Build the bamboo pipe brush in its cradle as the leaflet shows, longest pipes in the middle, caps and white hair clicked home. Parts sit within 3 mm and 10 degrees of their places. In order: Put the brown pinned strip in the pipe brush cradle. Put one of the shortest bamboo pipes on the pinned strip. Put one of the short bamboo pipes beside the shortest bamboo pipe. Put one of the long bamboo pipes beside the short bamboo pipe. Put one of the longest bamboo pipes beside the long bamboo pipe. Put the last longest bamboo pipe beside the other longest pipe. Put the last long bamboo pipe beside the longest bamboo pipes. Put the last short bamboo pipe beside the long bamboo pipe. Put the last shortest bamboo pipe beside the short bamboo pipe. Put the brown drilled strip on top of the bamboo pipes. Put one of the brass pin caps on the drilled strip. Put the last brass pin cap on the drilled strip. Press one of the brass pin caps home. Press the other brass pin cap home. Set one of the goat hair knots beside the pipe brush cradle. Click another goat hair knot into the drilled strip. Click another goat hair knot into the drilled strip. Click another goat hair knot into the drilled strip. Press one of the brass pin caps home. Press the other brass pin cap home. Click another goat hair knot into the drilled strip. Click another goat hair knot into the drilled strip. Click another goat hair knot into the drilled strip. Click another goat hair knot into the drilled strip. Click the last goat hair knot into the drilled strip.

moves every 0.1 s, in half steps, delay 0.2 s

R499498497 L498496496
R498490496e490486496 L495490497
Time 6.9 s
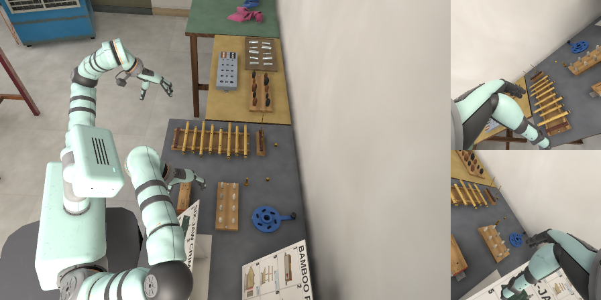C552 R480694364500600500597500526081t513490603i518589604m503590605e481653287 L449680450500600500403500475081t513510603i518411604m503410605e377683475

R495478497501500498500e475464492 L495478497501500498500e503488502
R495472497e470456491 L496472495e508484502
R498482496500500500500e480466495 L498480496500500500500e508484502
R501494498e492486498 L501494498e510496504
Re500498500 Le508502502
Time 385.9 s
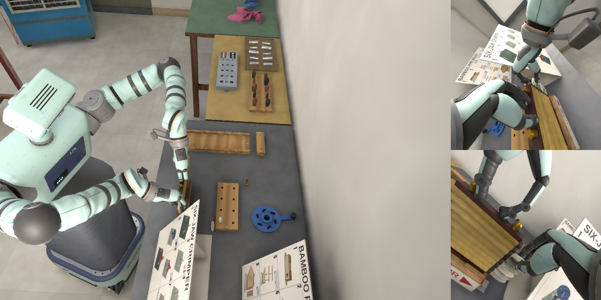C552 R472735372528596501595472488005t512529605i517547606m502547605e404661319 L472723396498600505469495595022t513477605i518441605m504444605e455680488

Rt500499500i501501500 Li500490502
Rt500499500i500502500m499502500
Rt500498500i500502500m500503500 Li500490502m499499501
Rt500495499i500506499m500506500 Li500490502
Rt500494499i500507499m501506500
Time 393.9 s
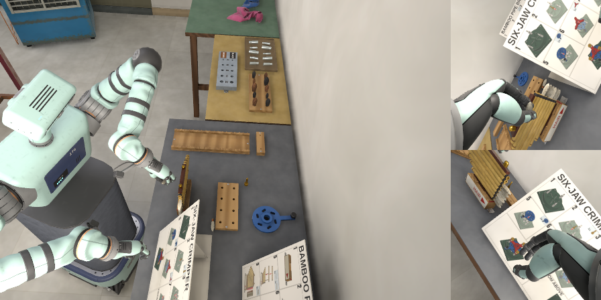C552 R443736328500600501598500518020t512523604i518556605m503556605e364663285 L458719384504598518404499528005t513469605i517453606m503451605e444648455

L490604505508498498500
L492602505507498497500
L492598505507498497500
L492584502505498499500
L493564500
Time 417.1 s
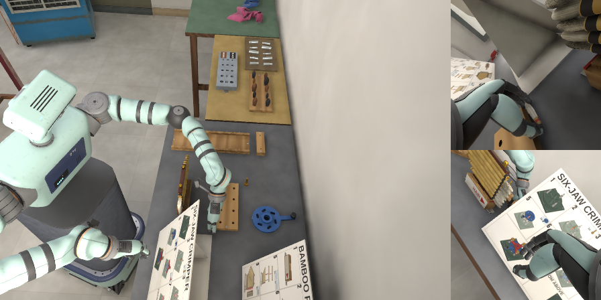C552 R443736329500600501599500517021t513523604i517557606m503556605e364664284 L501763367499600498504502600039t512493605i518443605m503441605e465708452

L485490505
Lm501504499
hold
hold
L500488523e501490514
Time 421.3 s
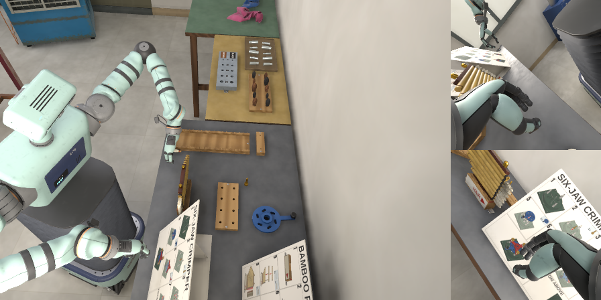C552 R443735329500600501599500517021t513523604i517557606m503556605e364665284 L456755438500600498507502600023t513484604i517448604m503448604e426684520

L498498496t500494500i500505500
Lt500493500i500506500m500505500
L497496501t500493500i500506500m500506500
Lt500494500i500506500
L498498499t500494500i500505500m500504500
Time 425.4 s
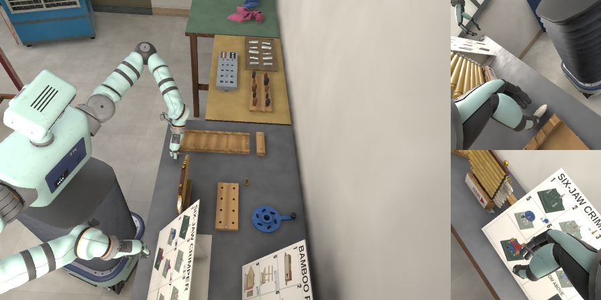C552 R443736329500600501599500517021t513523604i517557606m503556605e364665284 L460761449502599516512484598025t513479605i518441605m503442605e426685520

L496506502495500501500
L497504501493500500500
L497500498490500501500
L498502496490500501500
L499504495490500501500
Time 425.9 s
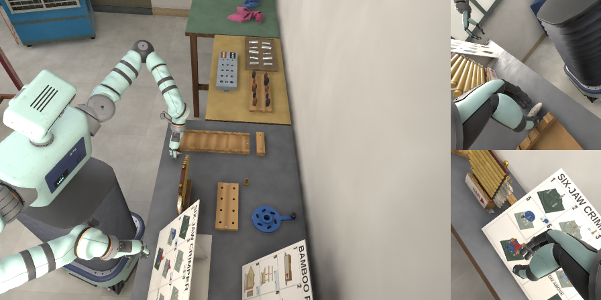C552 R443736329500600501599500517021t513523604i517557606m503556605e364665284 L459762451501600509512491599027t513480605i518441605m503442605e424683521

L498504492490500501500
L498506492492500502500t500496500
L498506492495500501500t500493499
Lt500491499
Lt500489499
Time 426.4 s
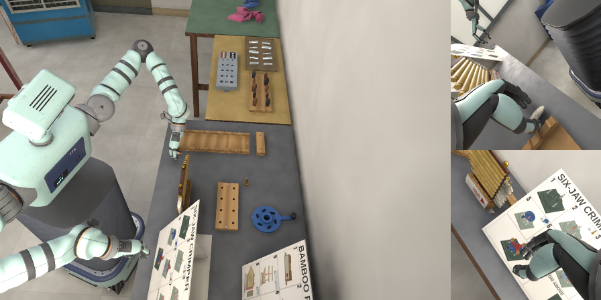C552 R443735329500600501599500517021t513523604i517557606m503556605e364665284 L459762449500600502511498599033t513487605i518441605m503442605e424683521

Lt500487498
Lt499485498
Lt499484498
L499496502498496499500t500497500
L499492509501492498500t500504501
L498490508t500506501
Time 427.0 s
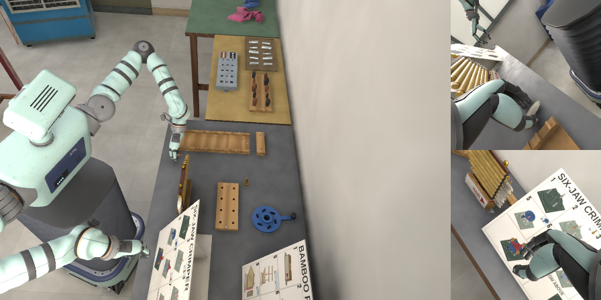C552 R443736329500600501599500517021t513523604i517557606m503556605e364665284 L459763448500600501512499599021t512475604i518442605m503442605e424684521

L497490505
L497494501
L498498496
L498500496
L497500498
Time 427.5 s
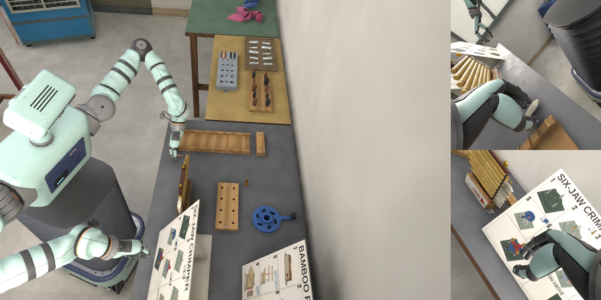C552 R443735329500600501599500517021t513523604i517557606m503556605e364665284 L459762450501600502508498600025t512479604i518441605m503442605e422682521

L497502498497500501500
L498502496
L498500496
L498498496
hold
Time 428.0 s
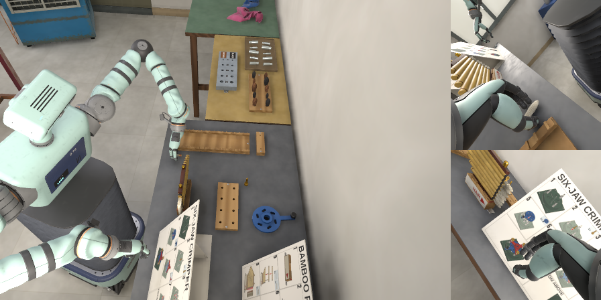C552 R443735329500600501599500517021t513523604i517557606m503556605e364665284 L459763449500600500508500600025t512479604i518441605m503442605e423683521

hold
hold
L497498501500484500500t501495500i500505500m500505500
L497498501500472500500
L497498501500480500500t501495500i500505500m500505500
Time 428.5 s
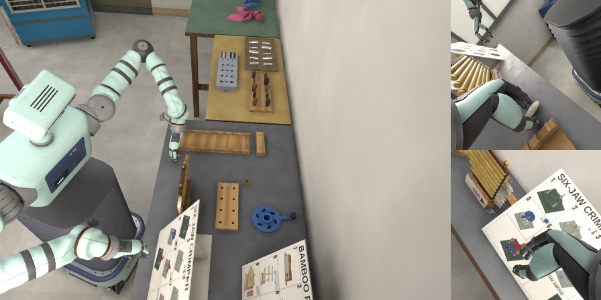C552 R443736329500600501599500517021t513523604i517557606m503556605e364665284 L459763448500600500506500600025t512479604i518441605m503442605e423683521

L497498501t500496500i500505500m500505500
Lt500496500i500505500m500505500
Lt500496500i500505500m500505500
Lt500496500i500506500m500505500
Lt500501500m500506500
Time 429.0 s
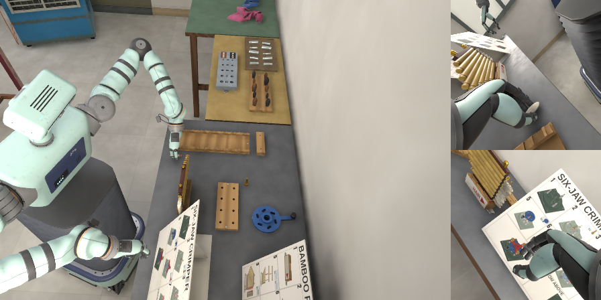C552 R443736329500600501599500517021t513523604i517557606m503556605e364665284 L458763448500600500494500600010t513472604i518449606m503450605e422681521

Lt500497499i500503499m500501499
Lt501491497i500504497m500501498
L497494501t501486495i499505497m500501498
L498490499t501487496
L499484495t501489497i499507498m501503499
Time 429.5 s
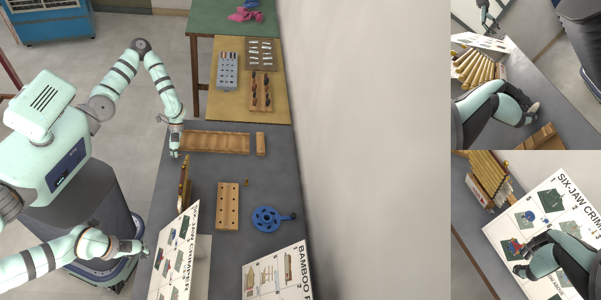C552 R443736329500600501599500517021t513523604i517557606m503556605e364665284 L458763448500600500494500600008t513473605i518452605m503452605e421681521

L498482492
L497486493
hold
hold
hold
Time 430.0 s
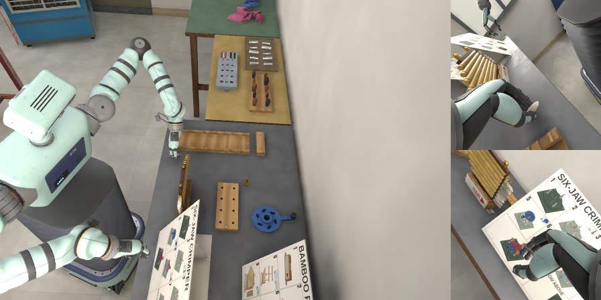C552 R443736329500600501599500517021t513523604i517557606m503556605e364665284 L458760447500600500494500600007t513471604i517451605m504452605e421680521

L496498476500496500500
L495496450500494500500
L493496430500492500500
L491496419499490497500
L491496415499490497500
L492496413498490499500e569550460
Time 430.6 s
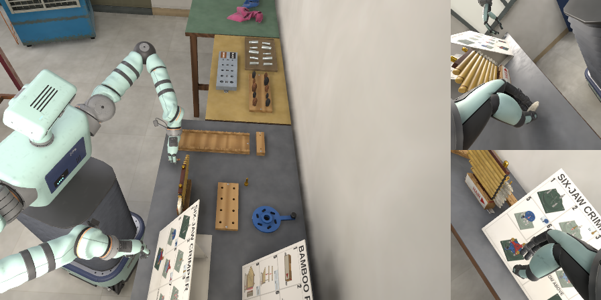C552 R443736329500600501599500517021t513523604i517557606m503556605e364665284 L458760438500600501491499600007t513471604i517451605m504452605e427686520

L491496415498490499500
L489496414500490500500
L489496414500490500500
L491496415498488499500
L491496419501482498500
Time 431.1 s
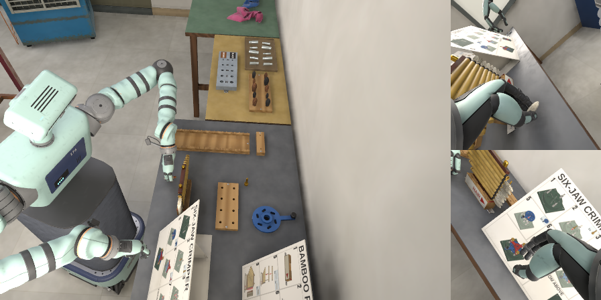C552 R443736329500600501599500517021t513523604i517557606m503556605e364665284 L456760417500600501482499598007t513471604i517451605m504452605e445699508

L491496427503476495500
L494496449505470491500
L496498476505466491500
L496498488507464493500
L496498488508464491500
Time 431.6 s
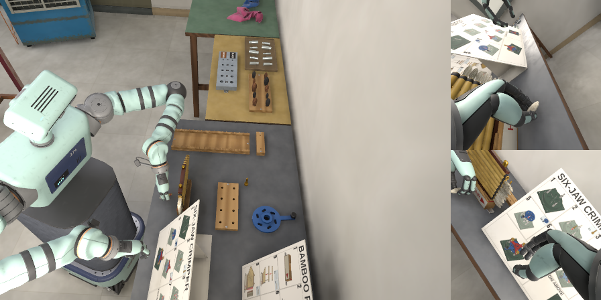C552 R443736329500600501599500517021t513523604i517557606m503556605e364665284 L454760394503600504463498593007t513471604i517451605m504452605e459709487

L497498486508464491500
L497498486508464491500
L497498486508464491500
L497498486509464494500
L497498486509464494500
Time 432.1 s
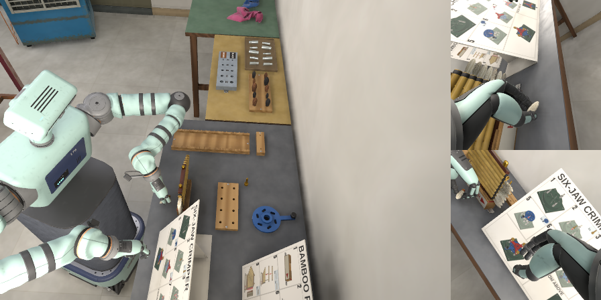C552 R443736329500600501599500517021t513523604i517557606m503556605e364665284 L454760391508599512434496575007t513471604i517451605m504452605e464709472

L497498486508464491500
L498498487508464491500
L498498487508464491500
L497498486507466493500
L497498489507470493500
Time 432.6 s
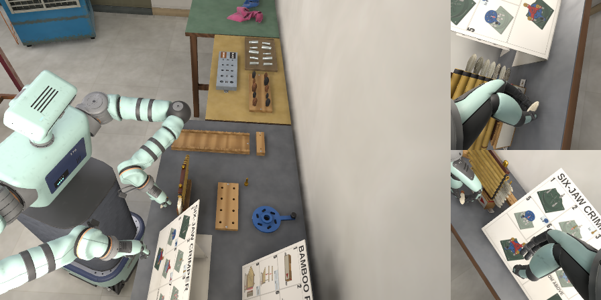C552 R443736329500600501599500517021t513523604i517557606m503556605e364665284 L454760387509597523412497548007t513471604i517451605m504452605e466702452

L500506493506478494500
L502514497504486498500
hold
hold
hold
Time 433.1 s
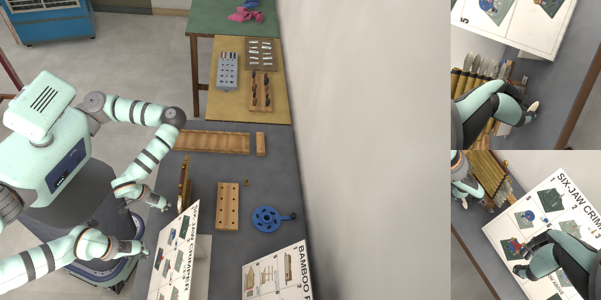C552 R443736328500600501599500517021t513523604i517557606m503556605e364665284 L454762384508595530403500526007t513471604i517451605m504452605e463696438

hold
hold
L500500504
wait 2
L500500504497500501500
L500500504495500501500
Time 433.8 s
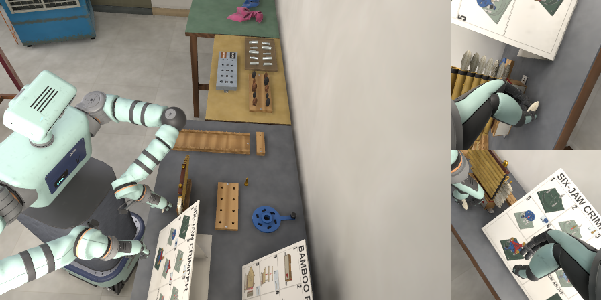C552 R443736328500600501599500517021t513523604i517557606m503556605e363665284 L454763384508595530403500524007t513471604i517451605m504452605e463696438

L500500504495500501500
L500500504495500501500
L498500503495500501500
L498500503495500501500
L500500504495500501500
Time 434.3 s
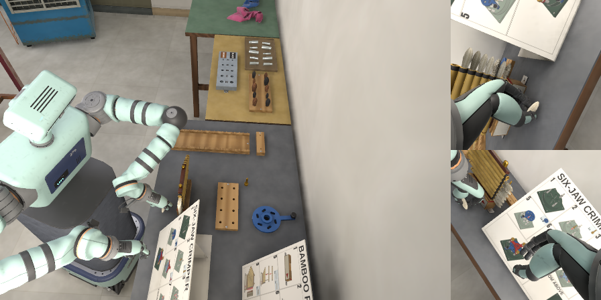C552 R443736328500600501599500517021t513523604i517557606m503556605e364665284 L454763384507596526403501524007t513471604i517451605m504452605e464697440

L501500503493500503500
L499500502493500503500
L498500503495500501500
L498500503495500501500
L498500503495500501500
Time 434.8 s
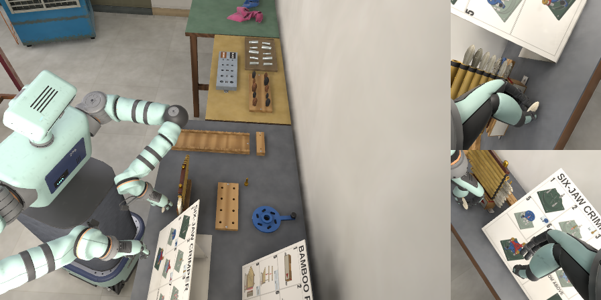C552 R443736329500600501599500517021t513523604i517557606m503556605e364665284 L454763384506598521403500524007t513471604i517451605m504452605e464698443

L498500503495500501500
L498500503495500501500
L499502502493500503500
L499502502493500503500
L498502503495500501500
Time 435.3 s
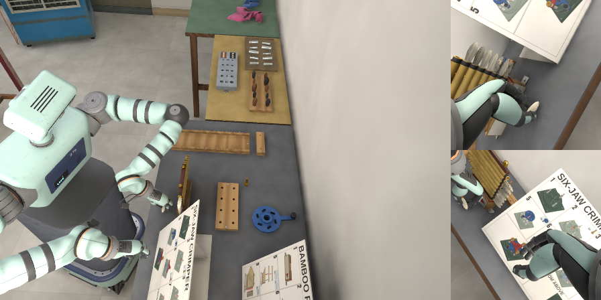C552 R443736329500600501599500517021t513523604i517557606m503556605e364665284 L454763385505599516403501524007t513471604i517451605m504452605e465700446

L498502503495500501500
L499502502495500501500
L499502502495500501500
hold
hold
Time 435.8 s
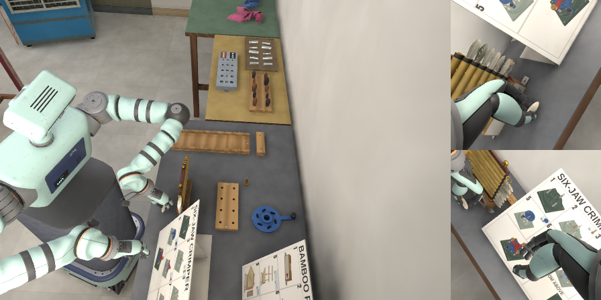C552 R443736329500600501599500517021t513523604i517557606m503556605e364665284 L454763385503599511403501524007t513471604i517451605m504452605e465701449

Rt500498500i501501500m500502500 Lt501492498i500504499
Lt500497499i500501499m500501499
Ri500501500 Lt500501500i500499500m500499500
Lt500501500i500498500m500498500
Lt500502500i500498500m500498500
Lt500503500i500497500m500498500
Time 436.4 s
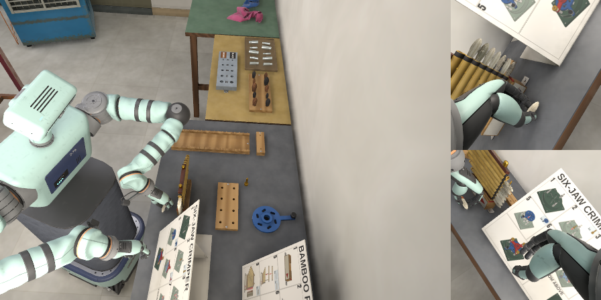C552 R443736329500600501599500517024t512521604i518557606m503558605e364665284 L454763385503600509403501524008t512471604i517451605m504451605e465702450

Lt501507500i500494500m500494500
Lt501508500i500493501
Lt501508501i501492501
Lt501507501i501493501
L499496502i501493501
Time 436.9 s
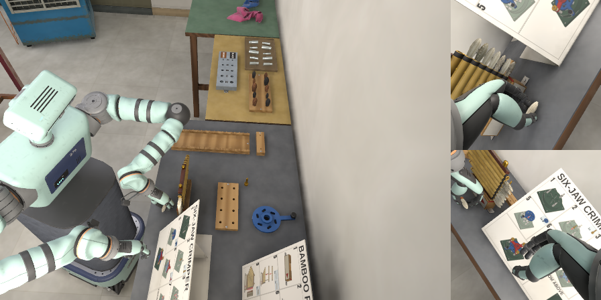C552 R443736329500600501599500517024t512521604i517558606m503558605e364665284 L454763384503600509403500524016t513475604i517447604m504445605e465702450

L499478502e500496504
R500498504 L500454504500502500500t500501500
R501500522500504500500 L500430507499508502500t499497500i500502500
R504506543500508500500 L500414512499518502500i500504500
R510512567500512500500 L502408515501526503500
